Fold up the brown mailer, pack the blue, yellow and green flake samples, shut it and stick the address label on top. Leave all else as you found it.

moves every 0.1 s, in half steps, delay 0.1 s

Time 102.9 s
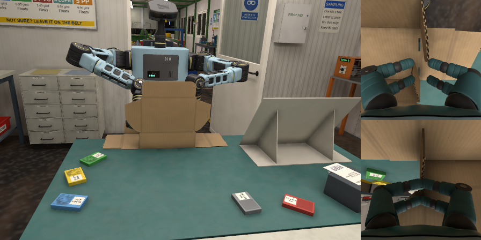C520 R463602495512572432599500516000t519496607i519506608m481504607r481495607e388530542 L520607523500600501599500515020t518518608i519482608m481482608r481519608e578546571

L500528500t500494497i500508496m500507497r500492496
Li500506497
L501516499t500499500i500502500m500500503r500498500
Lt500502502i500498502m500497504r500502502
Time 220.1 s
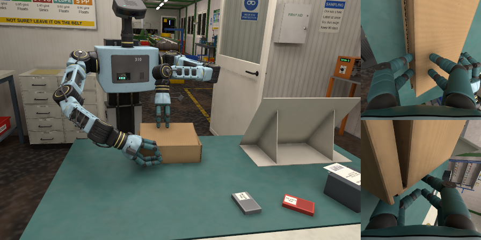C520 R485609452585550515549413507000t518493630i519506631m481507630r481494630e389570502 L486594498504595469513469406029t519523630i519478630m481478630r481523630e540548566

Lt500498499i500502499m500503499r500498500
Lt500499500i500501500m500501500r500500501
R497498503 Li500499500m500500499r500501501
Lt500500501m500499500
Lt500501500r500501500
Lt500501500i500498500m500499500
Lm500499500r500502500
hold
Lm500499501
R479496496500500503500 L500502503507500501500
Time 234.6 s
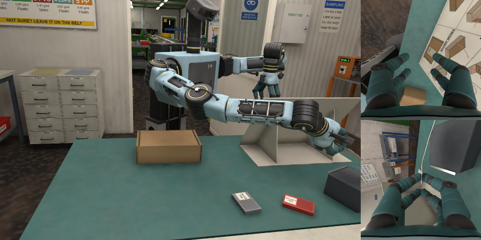C520 R627576428575553540453585476000t519495631i519507631m481506630r481494630e519552446 L600571523500600500551500414044t519530631i519470631m481470631r481530631e629535591

hold
hold
hold
hold
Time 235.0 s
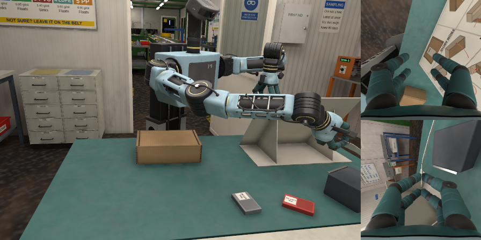C520 R626572427575553540453585476000t519495631i519507631m481506630r481494630e520550446 L600571523500600500551500414044t519530631i519470631m481470631r481530631e629535591

hold
hold
R494500503
hold
hold
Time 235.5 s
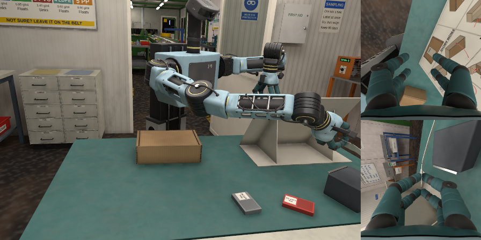C520 R626572427575553540453585476000t519495631i519507631m481506630r481494630e520550446 L600571523500600500551500414044t519530631i519470631m481470631r481530631e629535591

hold
hold
B498500497
B493501486
B485502472
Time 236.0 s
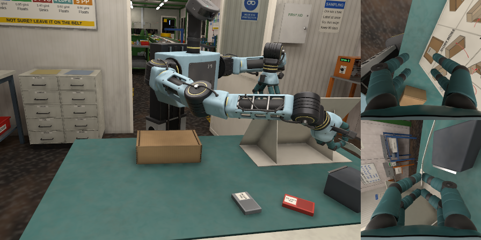C520 R625572426575553540453585476000t519495631i519507631m481506630r481494630e519550446 L600571523500600500551500414044t519530631i519470631m481470631r481530631e629535591

R491496503499500499500 B476504457
B469506444
B464507433
B461507427
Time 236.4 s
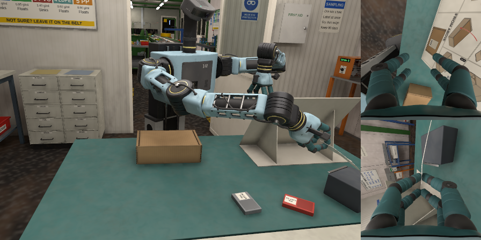C520 R609573422578553533451585480000t519495631i519507631m481506630r481494630e501550452 L592571520499600500543500410044t519530631i519470631m481470631r481530631e627535584

B459508424
B459508424
B460508426
R500498506 B464507433
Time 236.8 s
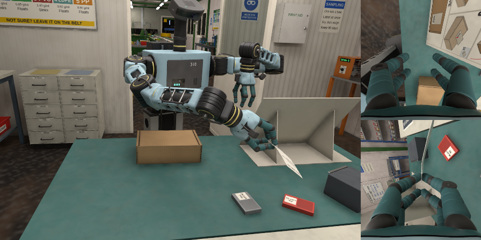C520 R569572417583553515448585491000t519495631i519507631m481506630r481494630e470550470 L573570517500600500523500403044t519530631i519470631m481470631r481530631e621535572

B469506443
B476504456
B484502470
B492501485
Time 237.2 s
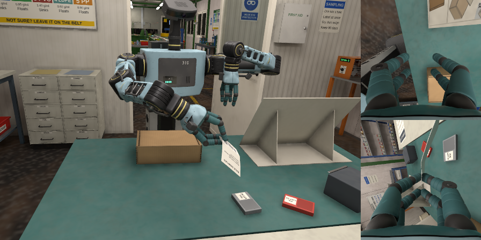C520 R535572421585553500447585500000t519495631i519507631m481506630r481494630e449550489 L557570518500600500505500400044t519530631i519470631m481470631r481530631e614535563

hold
hold
hold
hold
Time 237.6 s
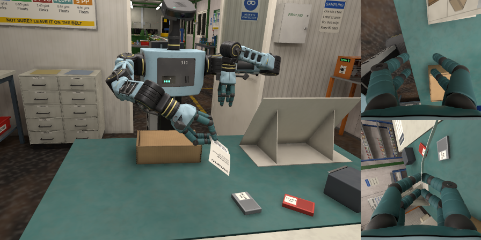C520 R528573422585553497447585502000t519495631i519507631m481506630r481494630e446550492 L554571518500600500501500400044t519530631i519470631m481470631r481530631e613535562

hold
hold
hold
hold
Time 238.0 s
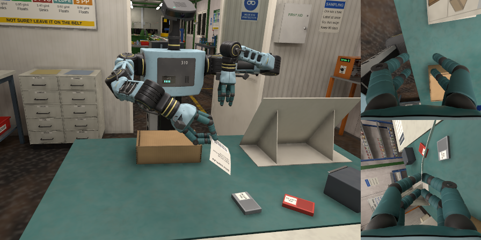C520 R528572422585553497447585502000t519495631i519507631m481506630r481494630e445550492 L554570518500600500501500400044t519530631i519470631m481470631r481530631e613535562

hold
hold
R476500538500498500500 L480504489501486501500t500495500i500505500m500506500r500494500
R457502573500496503500 L463510477503472503500
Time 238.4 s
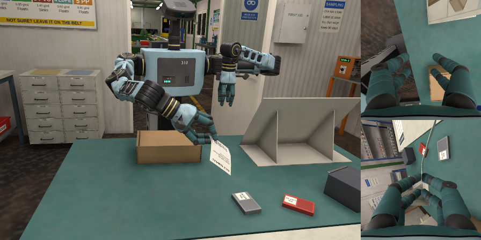C520 R528572422585553497447585502000t519495631i519507631m481506630r481494630e446550492 L554571518500600500501500400044t519530631i519470631m481470631r481530631e613535562

R436506608500494503500 L449516466506458506500t500495500i500505500m500506500r500494500
R423508627500492506500 L442516464506452506500t500495500i500505500m500506500r500494500
R420508635500490506500e351526543 L445516464506450506500t500495500i500505500m500506500r500494500
R421508639500488506500 L449516466504448507500t500495500i500505500m500506500r500494500
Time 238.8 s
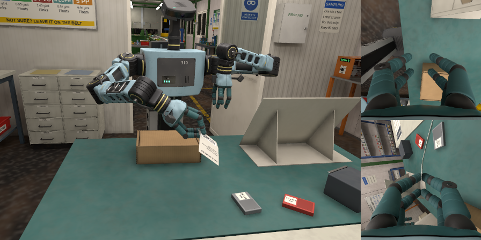C520 R521573434584554497446584501000t519495631i519507631m481506630r481494630e426557494 L548572514497600502518503402033t519524631i519475631m481477631r481523631e610535556

R423508641503488506500 L454516467504448507500t500495500i500505500m500506500r500494500
R424508640503488506500 L455516469504448507500t500495500i500505500m500506500r500494500
R423508638503488506500 L454514470504448507500t500495500i500505500m500506500r500494500
R421508637501488507500 L454514470504448507500t500495500i500505500m500506500r500494500e472500469
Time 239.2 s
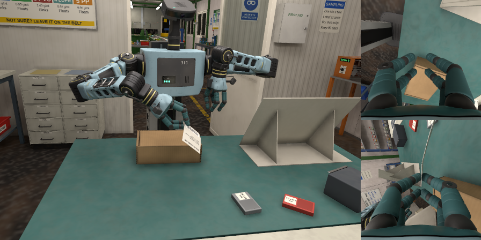C520 R508575457582557501443582498000t519495631i519507631m481506630r481494630e406559502 L539575508493600504547507412019t519517631i519482631m481485631r481515632e605536550

R421508637501488507500 L454514470504446507500t500495500i500505500m500506500r500494500
R423508638501488507500 L455514469506446509500t500495500i500505500m500506500r500494500
R424506637501488507500 L455514469506448509500t500495500i500505500m500506500r500494500
R426508635503488506500 L455514469506448509500t500495500i500505500m500505500r500495500
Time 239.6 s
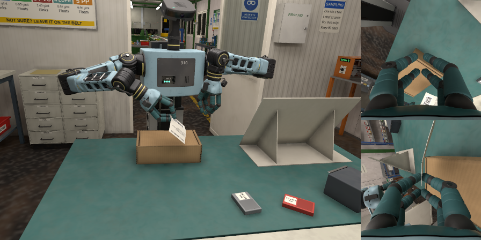C520 R495576477580560505441580495000t519495631i519507631m481506630r481494630e389555514 L532578503488599505569512429007t519511631i519487631m481492631r481508632e600536545

R433514623 L456514470504448507500t500495500i500505500
R446524604503494503500 L456514470504448507500t500495500i500505500m500503499r500497499
R466540573 L455514471504448507500t500499499i500501499m500504498r500496498
R486554545 L455514469504448507500t500495497i500508496m500510495r500489495
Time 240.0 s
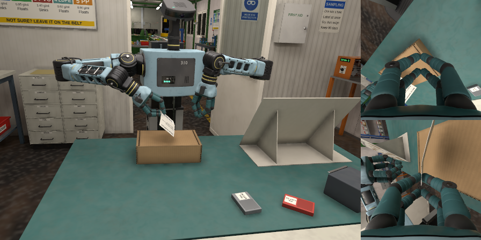C520 R485578495579561508439579493000t519495631i519507631m481506630r481494630e377545529 L525580498483598504586517451000t519506632i519492632m481493632r481507632e596538540

R500566520 L455516469504448507500t500495498i500508497m500509496r500491496e469500477
R507570510 L455516469506448509500t500492497i500512495m500513494r500486494
R507564504 L456514470506448509500t500497499i500505498m500507497r500493497
R504554504 L456514470506448509500i500504498r500494497
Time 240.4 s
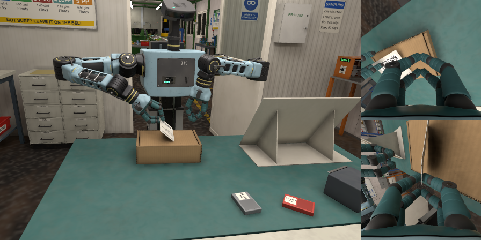C520 R485587499579561509439579493000t519495631i519507631m481506630r481494630e376544532 L519582493479598502594520473000t519505631i519493631m481494632r481506632e591538537

R503536506 L451514467504450507500t500498499m500506497
R501520504 L445518464503452506500
L437524461503462503500r500494497
L430534463501474501500
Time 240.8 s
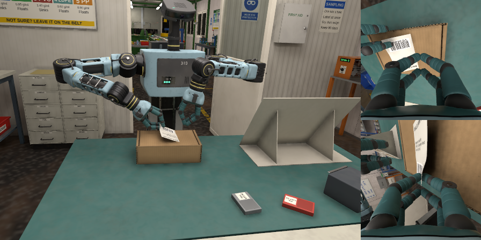C520 R485594499579561509439579493000t519495631i519507631m481506630r481494630e376546531 L510585487476597499597524503000t519505631i519493631m481494631r481506632e586539533

L431544473501486499500i500504498m500506497
L438550485499494496500m500505497
R503500500 L451550495499498493500r500495497
R504502499 L463550503499500490500e456506487
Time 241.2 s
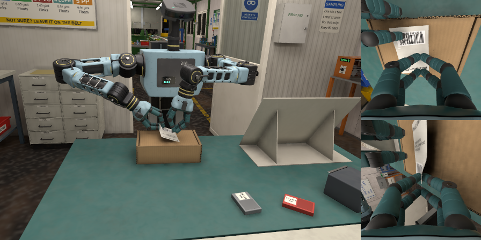C520 R485594499578561509439579493000t519495631i519507631m481506630r481494630e376546531 L499592482477597498597523512000t519505631i519492631m481494631r481506631e575541529

R506504494 L477544503t500498499m500505498e469508491
R506504494 L487540504
R504504496 L496534504
Ri500490496m500492496r500508496 L500532503t500497498i500505498m500507497r500493497
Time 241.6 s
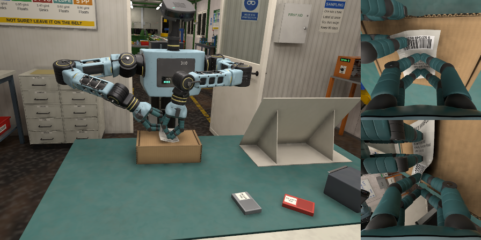C520 R486595498578561509439579493000t519495631i519508631m481506630r481494630e377547530 L495598482481598498597519512000t519505631i519493630m481494631r481506631e570543527

Rt500503499i500495498m500497499r500503499 L500532503t500491496i500514494m500515493r500485493
Rt500499500i500499500m500501500r500499500 Lt500487493i500522488m500524487r500478488
Rt500496500i500501499m500503500r500497500
Rt500494500i500502499m500505500r500495500 L499528501
